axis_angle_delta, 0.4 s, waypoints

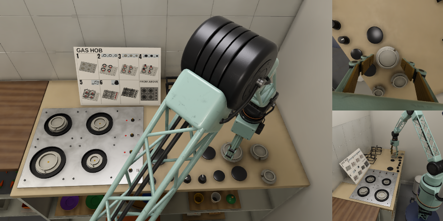R 564 -553 57, 1 1 -100, 82 -57 0, 107. Camera 30 -202 1005, 61 -4 -79, -3 -100 3

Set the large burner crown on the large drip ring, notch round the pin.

position: -0.2 -0.1 -2.3; rotation: -0.99 0.10 0.12 0.7
